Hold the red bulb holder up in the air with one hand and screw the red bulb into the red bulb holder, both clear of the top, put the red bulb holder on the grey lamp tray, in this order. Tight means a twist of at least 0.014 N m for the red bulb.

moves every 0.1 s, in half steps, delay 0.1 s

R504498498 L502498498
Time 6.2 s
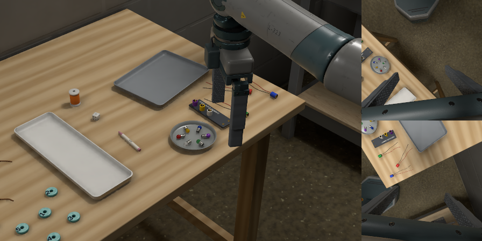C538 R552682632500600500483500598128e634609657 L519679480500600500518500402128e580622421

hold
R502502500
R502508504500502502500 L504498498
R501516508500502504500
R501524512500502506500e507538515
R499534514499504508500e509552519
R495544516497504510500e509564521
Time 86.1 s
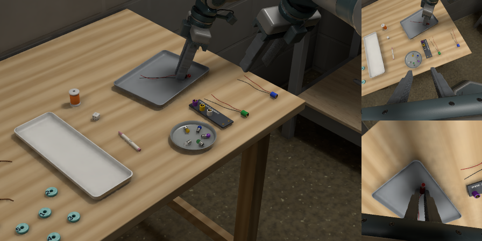C538 R497739610469595496513500401013e598670642 L538679530469589532585510552050e585603428

hold
hold
hold
R502492500500500500515
R502486500
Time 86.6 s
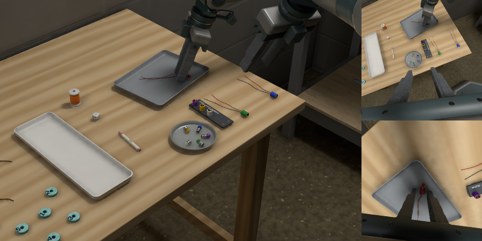C538 R497739610469595497513501401044e598670642 L538679530469589532585510552050e585603428

R502468500
R502446498
R502420498
R502400498
R504398498
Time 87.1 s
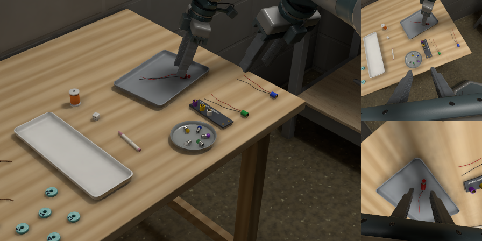C538 R497732610469595497513501401045e598668642 L538679530469589532585510552050e585603428

R502410498
R502436498
R502464498
hold
hold
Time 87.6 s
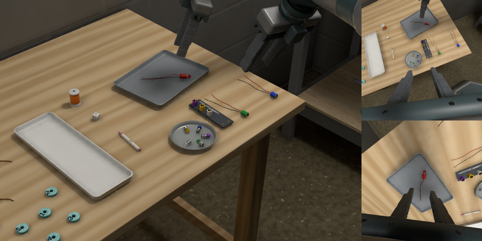C538 R497717610469595497513501401045e597663643 L538679530469589532585510552050e585603428

hold
hold
hold
hold
hold
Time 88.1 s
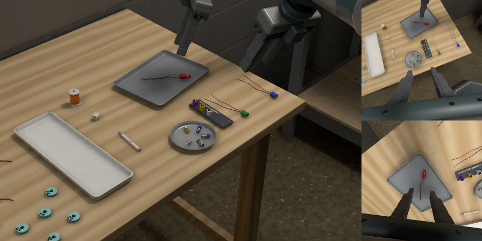C538 R497717610469595497513501401045e597663643 L538679530469589532585510552050e585603428

hold
hold
hold
hold
hold
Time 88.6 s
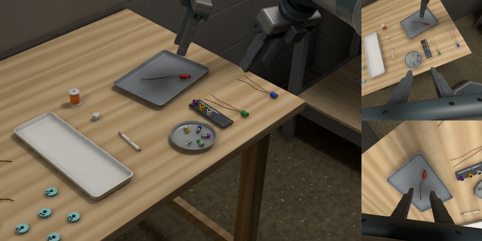C538 R497717610469595497513501401045e597663643 L538679530469589532585510552050e585603428

hold
hold
hold
hold
hold
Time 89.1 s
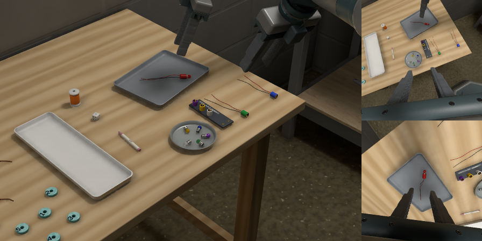C538 R497717610469595497513501401045e597663643 L538679530469589532585510552050e585603428

hold
hold
hold
hold
hold
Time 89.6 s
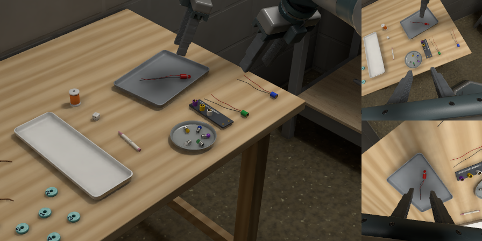C538 R497717610469595497513501401045e597663643 L538679530469589532585510552050e585603428

hold
hold
hold
hold
hold
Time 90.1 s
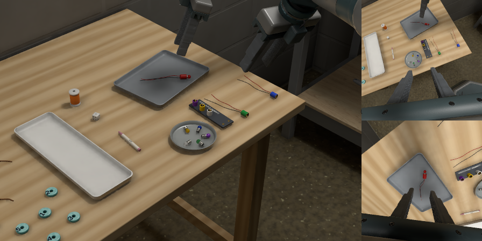C538 R497717610469595497513501401045e597663643 L538679530469589532585510552050e585603428

hold
hold
hold
hold
hold
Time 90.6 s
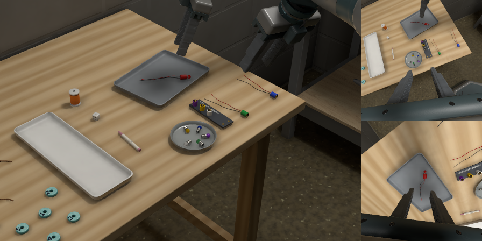C538 R497717610469595497513501401045e597663643 L538679530469589532585510552050e585603428

hold
hold
hold
hold
hold
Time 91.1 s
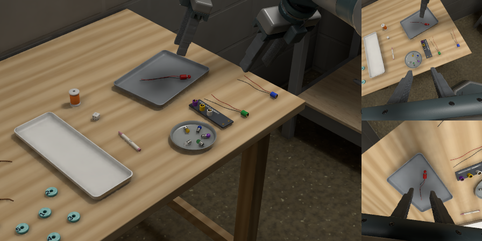C538 R497717610469595497513501401045e597663643 L538679530469589532585510552050e585603428

hold
hold
hold
hold
hold
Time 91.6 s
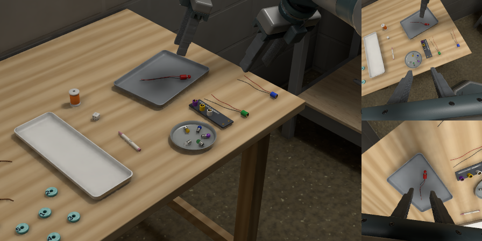C538 R497717610469595497513501401045e597663643 L538679530469589532585510552050e585603428

hold
hold
hold
hold
hold
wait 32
done
